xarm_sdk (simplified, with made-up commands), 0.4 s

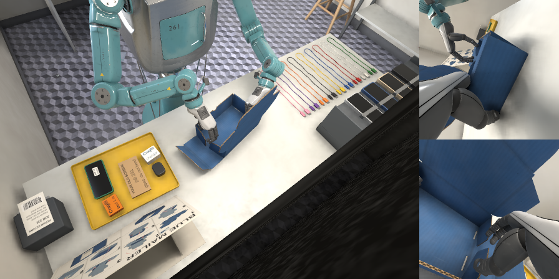R 503 -125 79, 1 0 -100, 100 5 1, 47, tips 16 18 124, 22 84 125, 4 75 125. L 521 111 18, 45 -14 -88, -11 97 -21, 5, tips 14 -35 124, 21 -56 125, 4 -56 126. Base. Camera 892 -430 890, -38 32 -87, 56 83 6
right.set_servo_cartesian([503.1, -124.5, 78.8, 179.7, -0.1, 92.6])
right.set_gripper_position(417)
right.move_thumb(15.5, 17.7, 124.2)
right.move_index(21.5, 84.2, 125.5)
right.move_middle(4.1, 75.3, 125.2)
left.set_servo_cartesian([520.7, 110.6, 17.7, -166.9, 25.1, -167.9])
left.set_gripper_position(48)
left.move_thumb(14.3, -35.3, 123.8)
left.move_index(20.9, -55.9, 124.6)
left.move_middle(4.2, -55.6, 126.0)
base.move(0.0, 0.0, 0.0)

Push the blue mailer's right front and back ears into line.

right.set_servo_cartesian([502.9, -126.0, 108.3, 187.1, 7.4, 109.3])
right.set_gripper_position(198)
right.move_thumb(15.5, 26.9, 124.3)
right.move_index(21.5, 64.2, 125.6)
right.move_middle(4.1, 64.1, 125.3)
left.set_servo_cartesian([520.7, 110.4, 16.8, -166.8, 25.0, -167.9])
left.set_gripper_position(0)
left.move_thumb(15.3, -49.8, 119.1)
left.move_index(20.3, -47.0, 121.7)
left.move_middle(4.2, -49.6, 123.0)
